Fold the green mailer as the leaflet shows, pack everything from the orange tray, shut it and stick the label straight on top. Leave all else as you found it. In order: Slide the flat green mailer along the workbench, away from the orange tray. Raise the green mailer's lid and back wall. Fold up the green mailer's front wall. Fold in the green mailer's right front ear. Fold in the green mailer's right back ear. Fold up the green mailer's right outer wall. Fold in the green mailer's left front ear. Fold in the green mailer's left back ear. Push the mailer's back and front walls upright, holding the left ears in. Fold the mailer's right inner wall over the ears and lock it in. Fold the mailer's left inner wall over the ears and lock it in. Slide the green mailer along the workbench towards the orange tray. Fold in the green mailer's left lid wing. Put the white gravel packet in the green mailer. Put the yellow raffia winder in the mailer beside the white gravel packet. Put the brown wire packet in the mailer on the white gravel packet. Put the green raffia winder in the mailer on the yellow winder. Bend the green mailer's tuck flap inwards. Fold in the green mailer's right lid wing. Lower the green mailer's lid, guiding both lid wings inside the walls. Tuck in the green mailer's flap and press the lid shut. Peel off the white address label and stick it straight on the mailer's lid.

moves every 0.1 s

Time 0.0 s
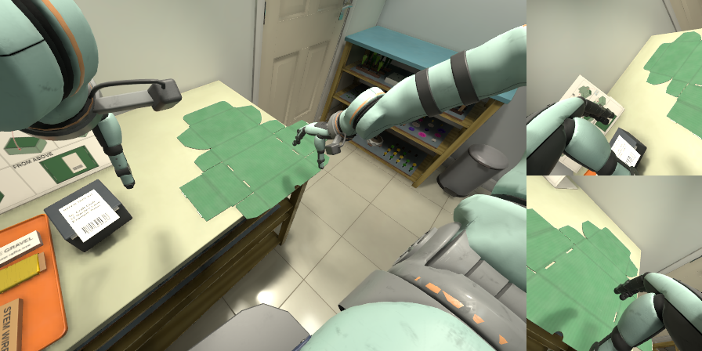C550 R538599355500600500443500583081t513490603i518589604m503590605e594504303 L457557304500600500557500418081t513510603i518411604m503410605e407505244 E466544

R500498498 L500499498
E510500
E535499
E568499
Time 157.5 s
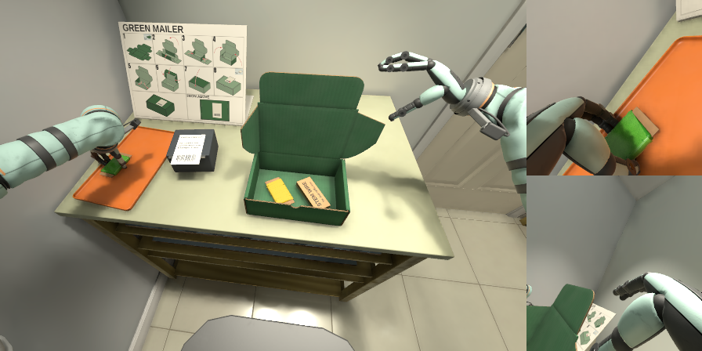C552 R561561349415549520466421551081t512489603i518586605m503589605e614587264 L386624359500600500595500469047t513491604i518431605m503431605e384563282 E507543

Lt500499500i500501500m501500500
Lt500495500i500503500m500500499
Lt500490500i500505500m500501500
Lt501489499i500507500m500503500
L501498499t501489499i500508499m500504500
L500495499i500509499m500505499
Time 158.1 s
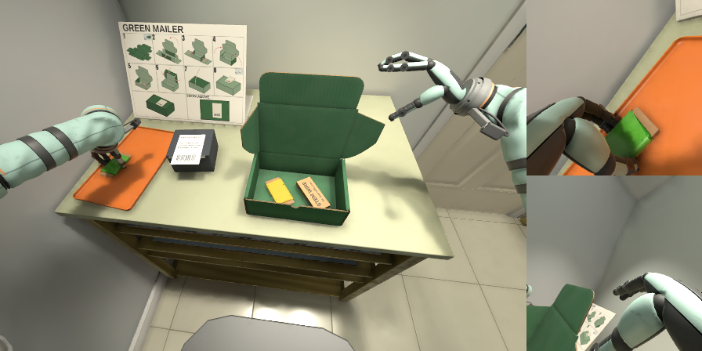C552 R561561349415549520466421551081t512489603i518586605m503589605e614587264 L387624359500600500595500469045t513489605i518432605m504431605e384563282 E507543

L500490499
L500484499
L500480499
L501482499
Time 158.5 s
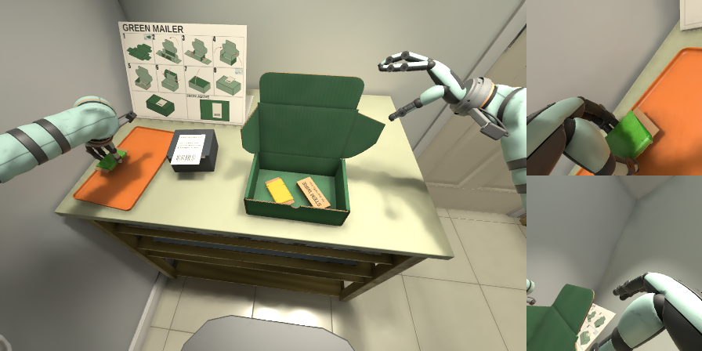C552 R561561349415549520466421550081t512489603i518586605m503589605e614587264 L386618359500600500595500469044t513489605i518432605m504432605e383560282 E507543

L501487499
L500493499
hold
L500498499
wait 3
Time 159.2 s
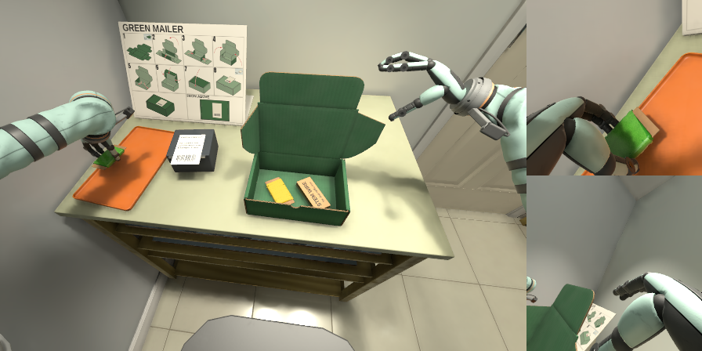C552 R561561349415549520466421551081t512489603i518586605m503589605e614587264 L386615359500600500595500469044t513489605i518433605m504432605e383559282 E507543

L501498498
hold
hold
L508479495500512500500
L517461491500523500500
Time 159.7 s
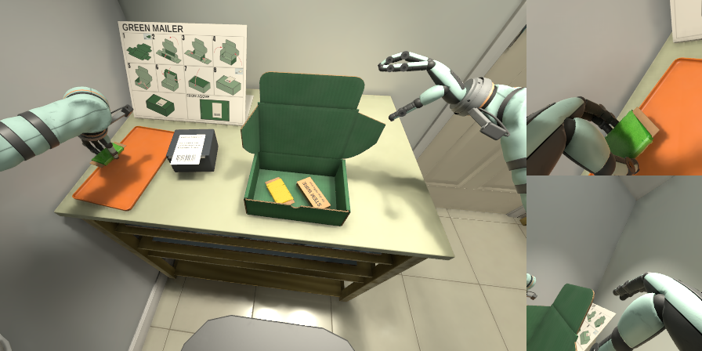C552 R561561349415549520466421551081t512489603i518586605m503589605e614587263 L389609358500600500591500458044t513489605i518433605m504432605e381557280 E507543

L525460487500526500500
L532467485500527500500
L539478484500528500500
L543489483500527500500
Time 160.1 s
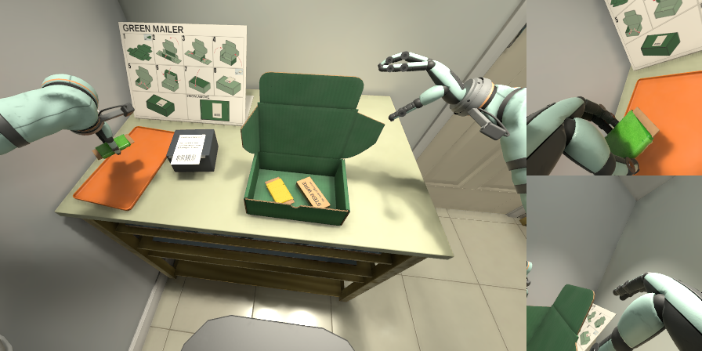C552 R561561349415549520466421550081t512489603i518586605m503589605e614587264 L404598352499600500566501425044t513489605i518433605m504432605e376548273 E507543

L545495483499527499500
L546498482499527499500
L546498482500527499500
L546498482500528499500
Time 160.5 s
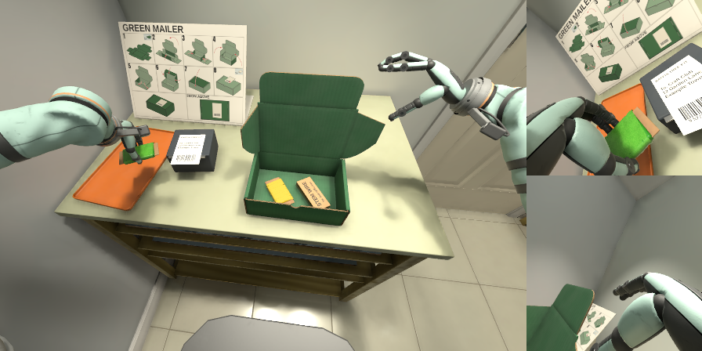C552 R561561349415549520466421550081t512489603i518586605m503589605e614587264 L424598345499600500531500405044t513489605i518433605m504432605e376548271 E507543

L546499482500528499500
L546499482499527500500
L546499482499527500500
L546499482500528499500
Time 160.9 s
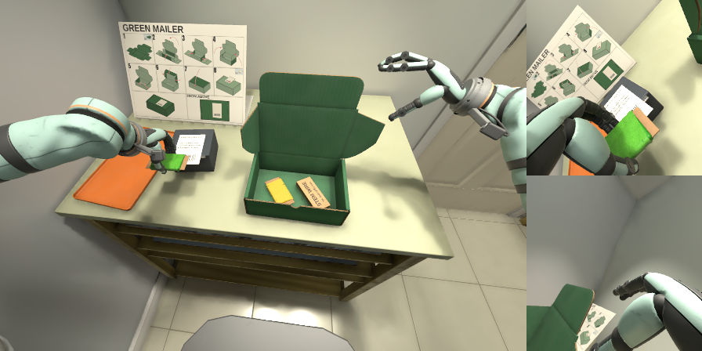C552 R561561349415549520466421551081t512489603i518586605m503589605e614587264 L444598337499600500489500401044t513489605i518433605m504432605e377551275 E507543

L546498482500528499500
L546498482500527499500
L546499482499527499500
L546499483499527499500
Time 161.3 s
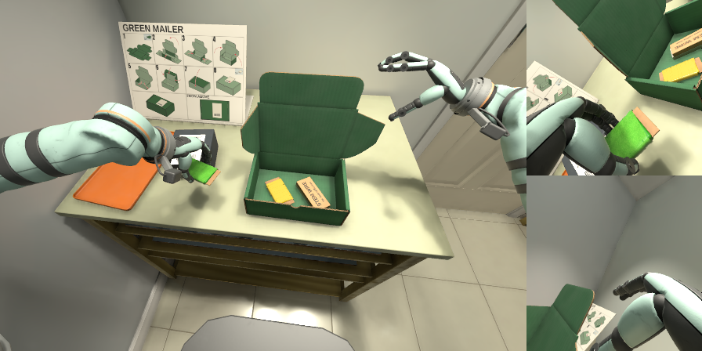C552 R561561349415549520466421551081t512489603i518586605m503589605e614587264 L465598330499600500450499414044t513489605i518433605m504432605e382558282 E507543

L546499485500527499500
L547498488500527499500
L547498494500527500500
L548499500500527500500
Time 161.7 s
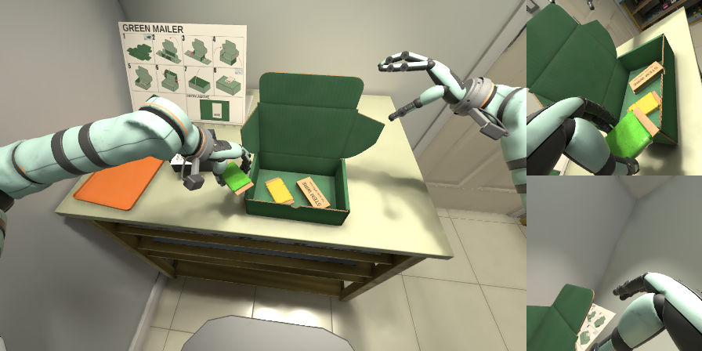C552 R561561349415549520466421551081t512489603i518586605m503589605e614587264 L485598327499600500419499442044t513489605i518433605m504432605e394564293 E507543

L547499506500522499500
L545500511500517499500
L542509512500509499500
L536520510
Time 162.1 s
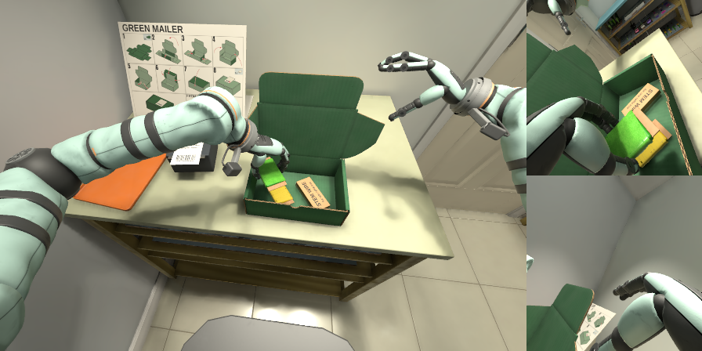C552 R561561349415549520466421551081t512489603i518586605m503589605e614587264 L503600331499600499408499460044t513489605i518433605m504432605e412569304 E507543

L522532506
L508540502
L501536500
L498527500501500500500
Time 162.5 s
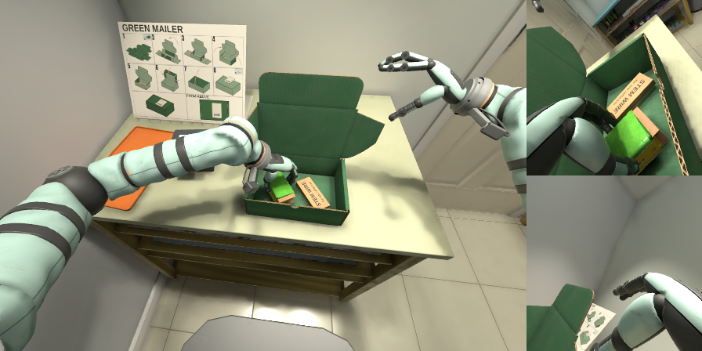C552 R561561349415549520466421551081t512489603i518586605m503589605e614587264 L510617333500600500408500460044t513489605i518433605m504432605e418579303 E507543

L498517500
L499510499
L500504499
L499501499
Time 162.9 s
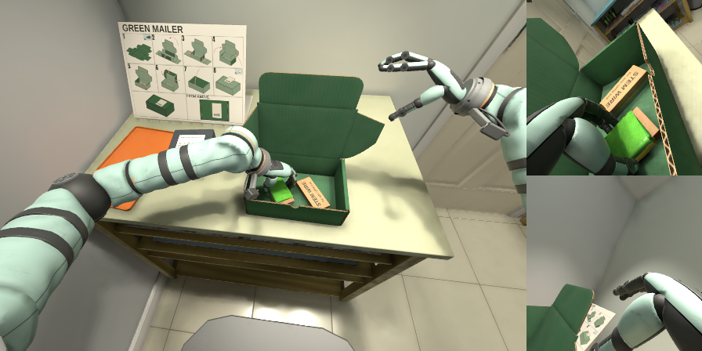C552 R561561349415549520466421550081t512489603i518586605m503589605e614587264 L509621333500600500408500460044t513490605i518433605m504432605e418582301 E507543

Lt501488499i499508499m500503500
hold
R497500500 Lt501491499i499506500m500502500
R484505502 Lt500497500i500502500m500501500
R471511505500500501500 Lt500501500i501500500m500499500
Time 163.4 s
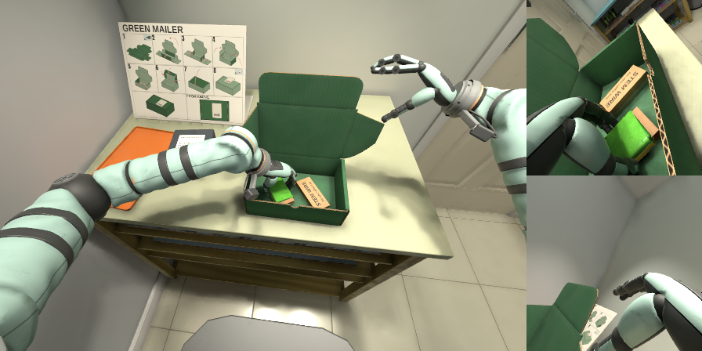C552 R558562350415549520466421551081t512489603i518586605m503589605e612588265 L509621333500600500408500460045t513490605i517432605m504432605e418582301 E507543

R465514506499500501500 Lt500501500i501499500
R466513506 Lt500502500i500498500m500498500
R472510504 L499504498505499502500t500502500i500497500m500497500
R480507502 L500508498509499504500t500506500i500493500m500494500
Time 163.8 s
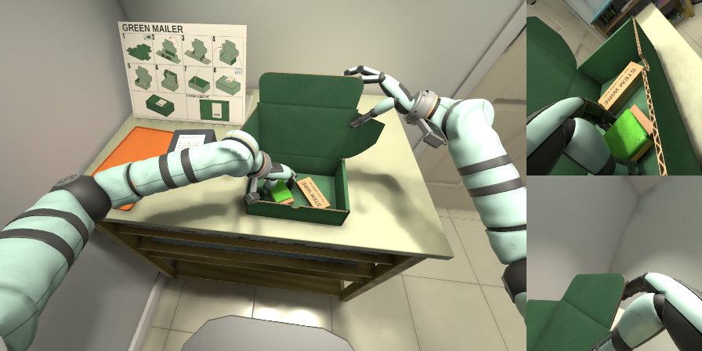C552 R545569352415549519466421551081t512489603i518586605m503589605e606592267 L509622333498600503409500459049t513492605i518430605m503430605e419583301 E507543

R490502501500500500500 L500509498507500503500t500506500i500492500m500493500
L500507498i500495500m500495500
L499507499i500495500
hold
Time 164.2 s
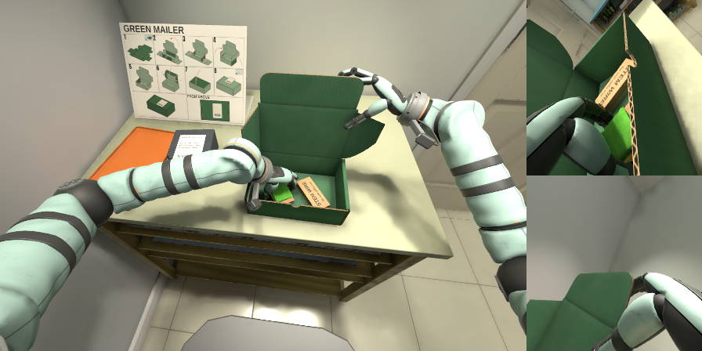C552 R542570353415549519466421551081t512489603i518586605m503589605e605593269 L510624334497599510409501459059t512497605i517426605m503424605e419585301 E507543

Lt501502500i501495500
Li501494500
R500499500 Li501493500
hold
R500499500 Li501492499
Lt501503499i501491499
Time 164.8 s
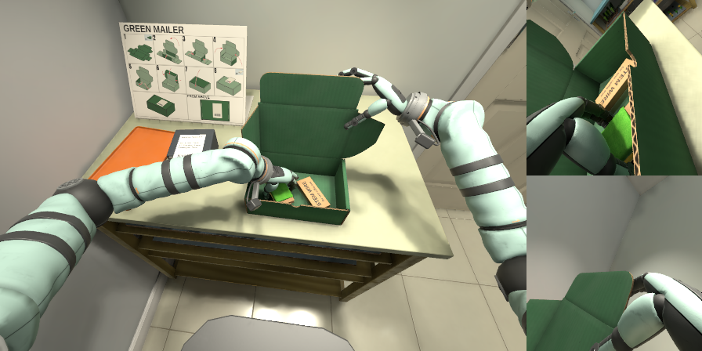C552 R542570353415549519466421551081t512489603i518586605m503589605e605593269 L510624334497599510409501460059t512497605i517427606m503424605e419585301 E507543

R500499501 Li501490499
Li501493499
Lt501502500
hold
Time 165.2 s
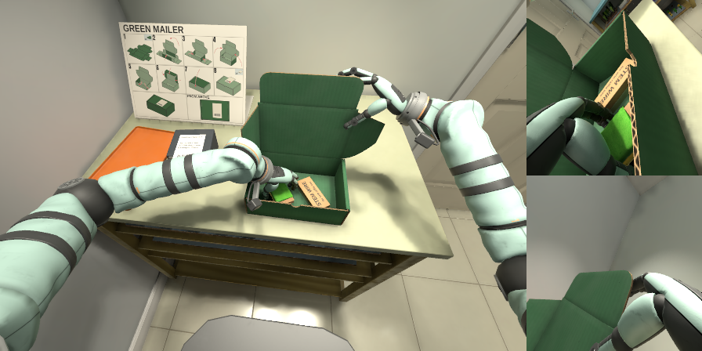C552 R542570353415549519467421551081t512489603i518586605m503589605e604593269 L510625334496599510409500460065t512499604i518419605m503424605e419585301 E507543

R500498499502499500500 Li501498500
R500498497507497499500 L498508499i501499500
R500498496510497499500 Li501500501
R500497496511497499500 Lt501501501i501501501m500499501
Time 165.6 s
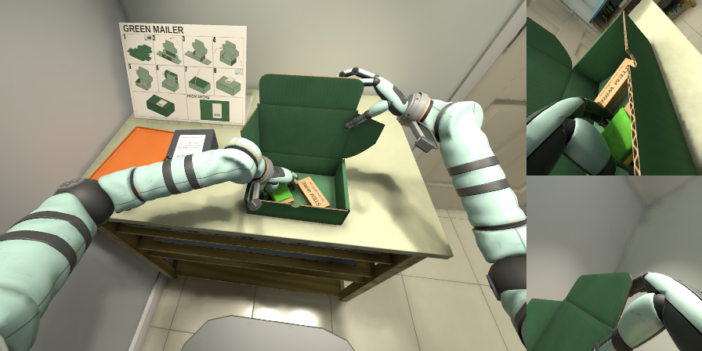C552 R542569352414547521464416541081t512489603i518586605m503589605e602595270 L510625334496599510409500459065t512498604i518419605m503424605e419585301 E507543

R499497496511496499500 Li501502501
R499498496511496499500i500503499 Lt502502501i501503500
R499498497511496499500i500504499 L498509500t501500500i501500500
R499498497511496499500 Lt501494500i500503501m500501500
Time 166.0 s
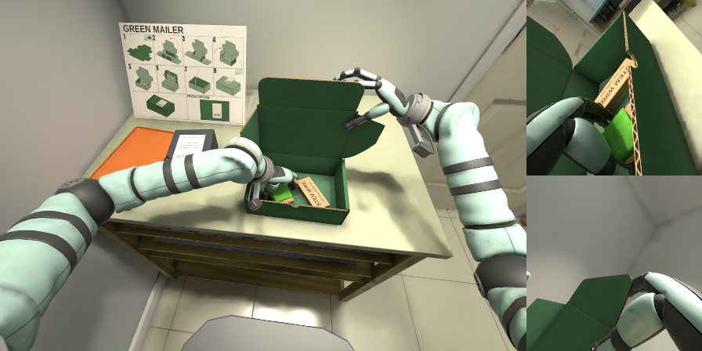C552 R542569351414544524461411524081t516488603i517588604m503589605e599597271 L510624334496599510409500459064t512499605i518419605m503424605e419585301 E507543

R499499496512496499500t497501500i501503499 Lt501489500i500506501m500502500
R499500496511496499500t496502500 Lt501487500i500507501m500503500
R499501496511496499500t494502500 Lt501488500
R499501496511497498500t493502500 Lt501490500
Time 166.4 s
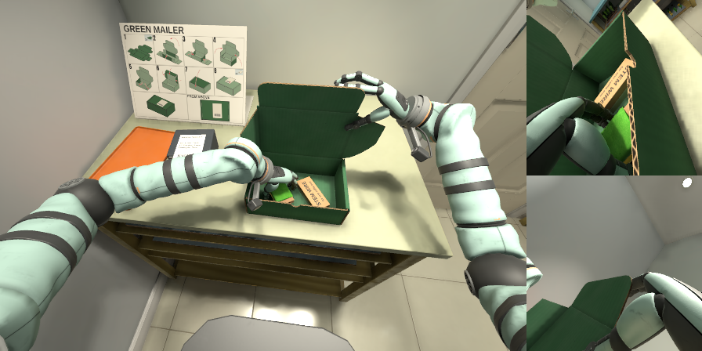C551 R542569349413542526459409507081t518489603i517591604m503589605e597598272 L510625334496599510409500459063t512498604i517419605m503424605e420585301 E507543

R499502497511497498500t491501500 Lt501491500i500507501m500502500
R499503497511496498500t489501500 Lt501493501i500506501
R499505497511496498500t488501499i502499500 Lt501494501i500505501m500501500
R499506497512496498500t487500499i502498501 Lt501496501i501504501
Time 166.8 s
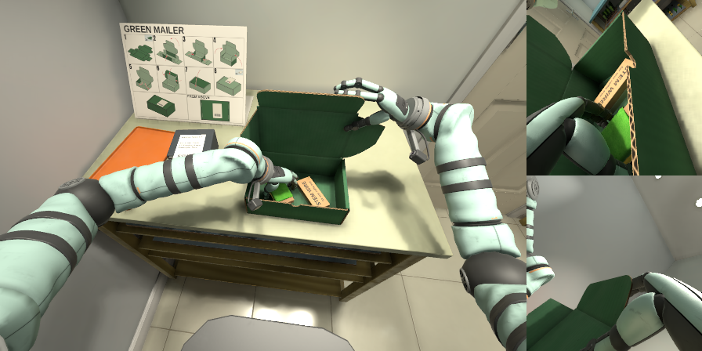C551 R542570347413541528455411492081t518492604i517591603m503589605e595598273 L510625334496599510409500459063t511498605i517419605m503425605e420585302 E507543

R498508496513496498500t486499498
R499511495515495497500t487498498 Lt501494500i501505500
R499515495515495497500t487497497i501497501 Lt501492500i500507501m500501500
R499518497513497498500 Lt502491500m500502500
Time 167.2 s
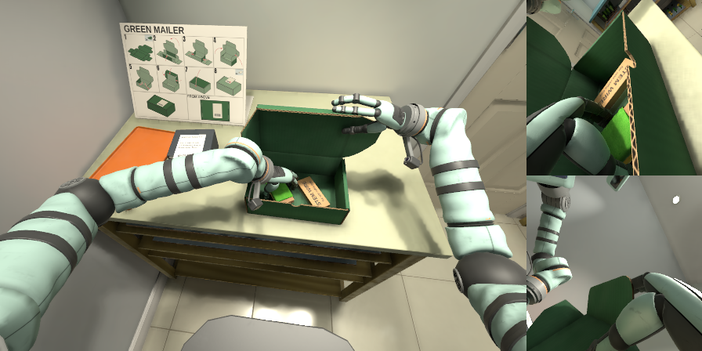C551 R541574345413539530453416474081t513494604i518590604m503589605e593599273 L510625334496599510409500459063t511498604i517418605m503425605e420585302 E507543

R500519498509499499500t489494496i501497501 Lt501492500m500501500
R500520499505501500500t491492496 Lt501494501i501505501
R500512501 Lt501496500m501500500
R501496502501499499500t493491495 Lt501497500i501504500m500499500
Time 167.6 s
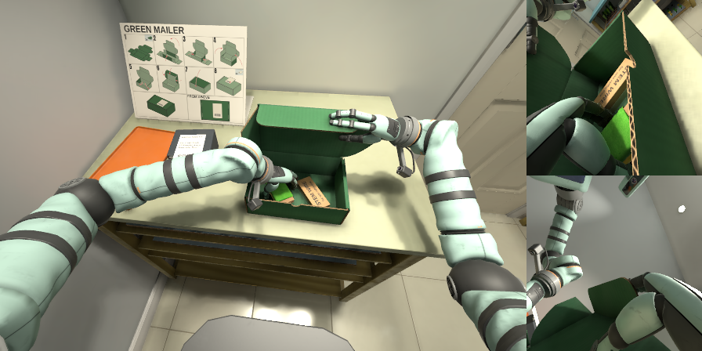C551 R541580344413537533453418468081t510494604i517590604m503589605e591603271 L510625334496599510409500459063t511498604i517418605m503425605e420585302 E507543

R501485504498499499500t493491495i502497501 Lt501498500
R501480505493500501500t495492496i502497501e501493508
R501481506489502502500t497495497e498497506 Lt501498501
R501484507486504503500t497498498e500497503 L498508500
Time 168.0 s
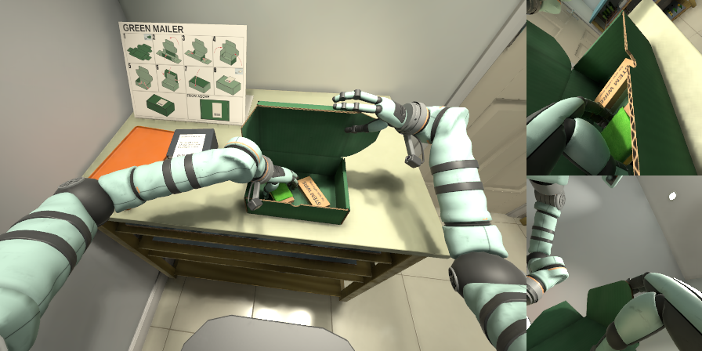C552 R541572345413539529454413480081t510485600i519588605m503589605e592600273 L510624334496599510409500459064t512498604i517419605m503425605e419584301 E507543

R507490505485504504500t502499499e506498498 Lt501498501
R517497500484503503500t500501500 Li500503501
R525501497483503503500t500502501 Lt501499500m500498500
R528502498483503503500t501504503i499502500
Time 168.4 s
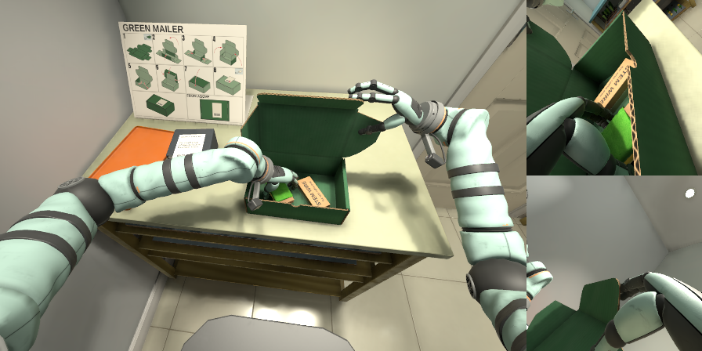C552 R550571345412542524458409506081t510486600i519587605m503589605e597599270 L510624334496599510409500459064t512498604i517419605m503424605e419584301 E507543

R528502499483503503500t504503503e511499491 Lt501497500m500499500
R528502500483503503500t503503502e509499493 Li501504500
R528503502483503502500t500502501e510497494
R529504503483504502500t499501500e508496497 Lt501498501i501503501
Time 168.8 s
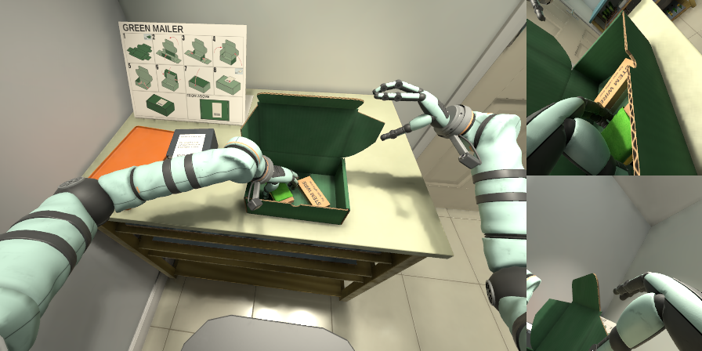C552 R563573345412544516462413531081t513490603i518588605m503589605e602598266 L510624334496599510409500459065t512499604i517419604m503424605e419584301 E507543

R524506511483504503500e505493502
R515510523483503503500e500488514
R505513530483503502500e491488521 Lt501497500
R497514530483503502500e487490521 Lt501493500i501506500m500502500
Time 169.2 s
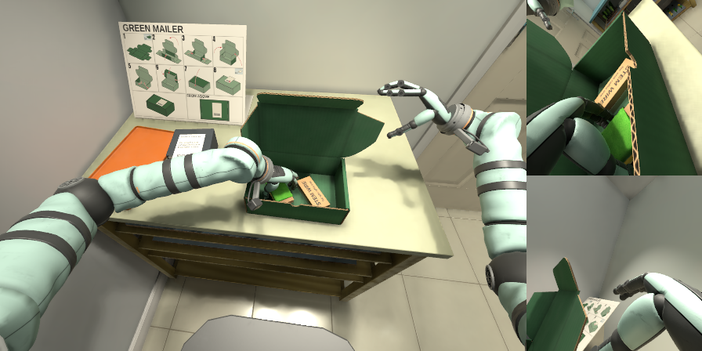C552 R569578355410543509468423555081t512490603i518588605m503589605e602594271 L510624334496599510409500459064t512499604i517419605m503424605e419585301 E507543

R488513523483504502500 Lt502489500i500509500m500503500
R479511513483504502500 Lt501490501i500508501
R480507505487503501500 Lt501492500i500507501m500501500
R489503501 Lt501494500i500505501
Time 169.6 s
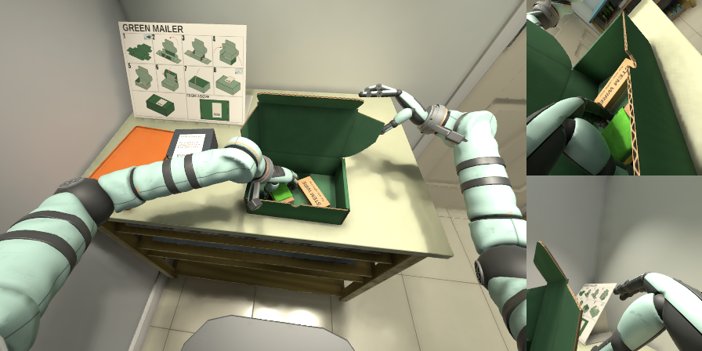C552 R562582360409542503473436572081t512490603i518588605m503589605e599594273 L510624333496599510409500459063t511498604i517419605m503426605e419584301 E507543

R497501501499501500500 Lt501496501m500499501
Lt501497501i501504501
hold
Lt501498500m500498500
hold
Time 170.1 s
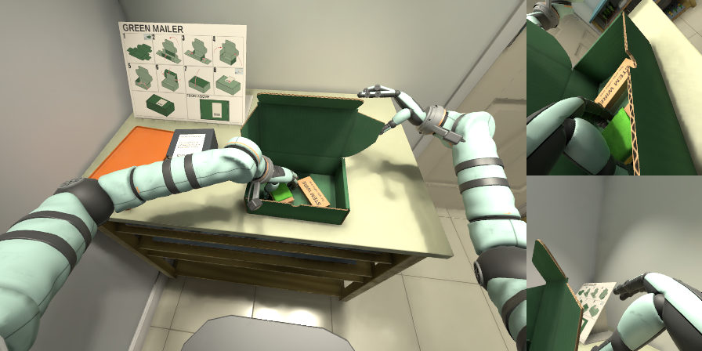C552 R562582360409542504473436572081t512490603i518588605m503589605e599594273 L510624333496599510409500459063t511499604i517419605m503426605e419584301 E507543

R498499500 Lt501497500
hold
Lt501498500i500503500
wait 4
Lt501499501
hold
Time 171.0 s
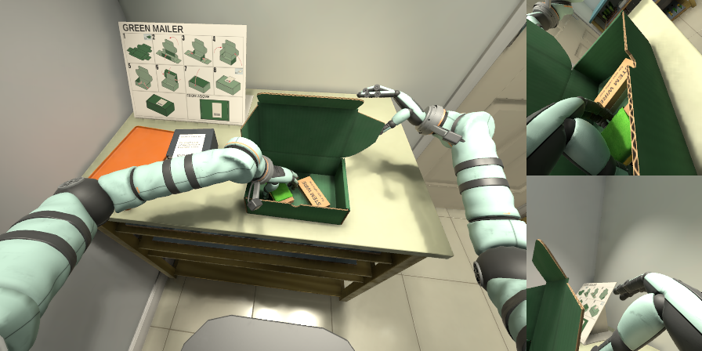C552 R561582360409542504473436572081t512490603i518588605m503589605e598594273 L510624333496599510409500459064t511499604i517419604m503425605e419584301 E507543

Li501503501
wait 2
Lt501498500
Lt501495500i500505501
Lt501494500m501500500
Lt501495501
Lt501496501i501504501
Lt501497501
hold
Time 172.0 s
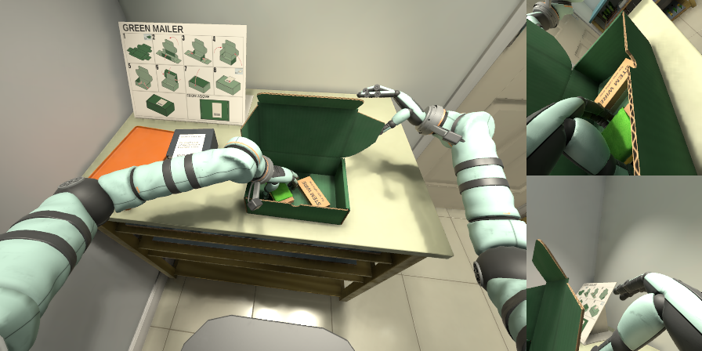C552 R561582360409542504473436572081t512490603i518588605m503589605e599594273 L510624333496599510409500459064t511498604i517419605m504424605e419584301 E507543

Lt501494500i500505500
Lt501491500i500507501m500502500
Li500508501
Lt501493500i500506501m500501500
Lt501495501i501505501
Lt501496501m500499501
Lt501497501i501504501
hold
Lt501496500
Lt501493500i500506501m499500500
Lt501492500
Lt501493501
Lt501495500i501505500m500499500
Lt502496500i501504500
Lt502497500
Lt501497501
Lt501498501i501503501
hold
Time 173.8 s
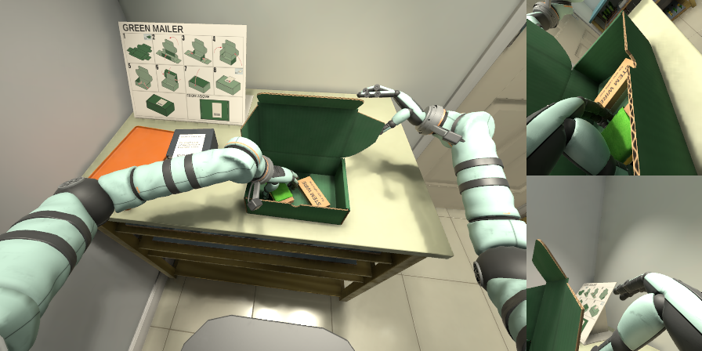C552 R561582360409542504473436572081t512490603i518588605m503589605e598594273 L510624333496599510409500459064t511499604i517419605m504425605e419584301 E507543

Lm500498500
hold
hold
Lt501496500i500504500m500500501
Lt501495501i500505501
Lt501494500m500501500
Lt501495500
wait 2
Lt501496501i501504501
Lt501497501
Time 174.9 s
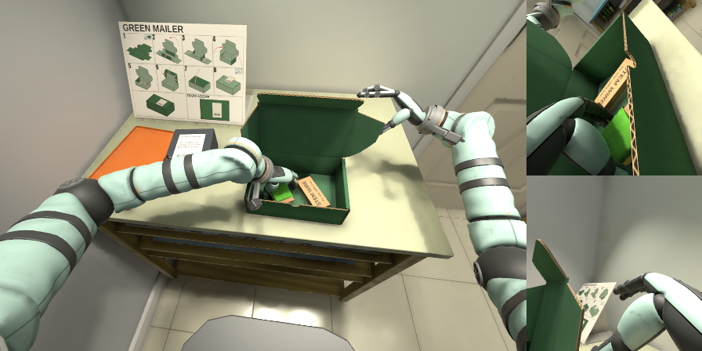C552 R561582360409542504473436572081t512490603i518588605m503589605e599594273 L510624333496599510409500459064t511498604i517419605m504424605e419585301 E507543

hold
Lt501498500i501503500m500499500
R499500495498500500500 Lt501496500i501504500m500500501
R499501483496502501500 L498509500t501495500i500505500
R497503474493503502500 L498510500t501496501i500504501
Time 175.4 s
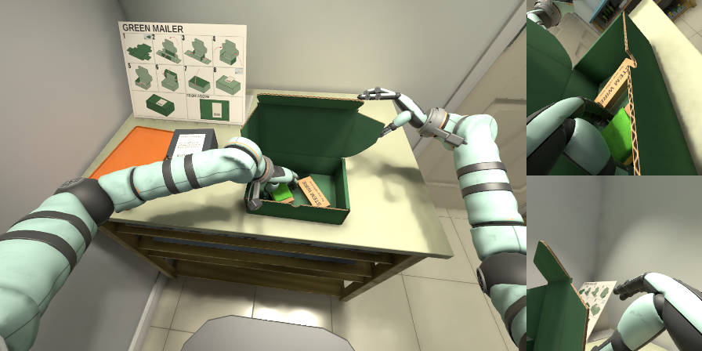C552 R561583356409542504475438574081t512490603i518588605m503589605e600597269 L510624333496599510409500459064t512499604i517419605m504425605e419584301 E507543

R492506471490504504500t501499500 Lt501496501m500499500
R486507475487506505500 Lt501497501
R479507483485506505500t504499500 Li501502500
R474505492484506505500 Li501503500
